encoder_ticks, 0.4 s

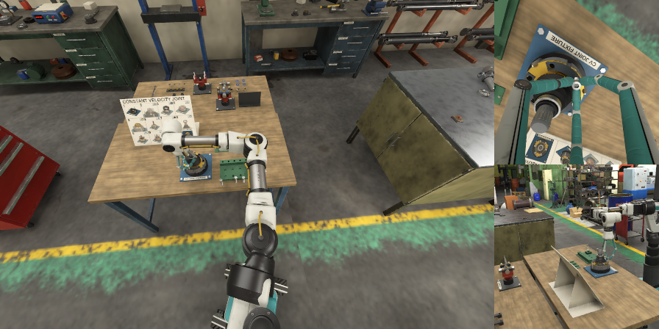R joints 95 80 -87 99 89 -93 -2, 518 -563 100, 4 -1 -100, 93 36 3, 10, tips 0 -12 198, 10 6 198, -10 6 198. Torso joints 312. Base. Head -76 56. Camera 51 -81 985, 13 -54 -83, -97 -24 0
3133,2958,1060,3176,3062,991,2023,10,0,-12,198,10,6,198,-10,6,198,312,0,0,2048,1184,2685

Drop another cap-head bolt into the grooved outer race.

3133,2958,1061,3176,3063,990,2023,11,0,-13,197,11,6,198,-10,6,198,312,0,0,2048,1184,2685
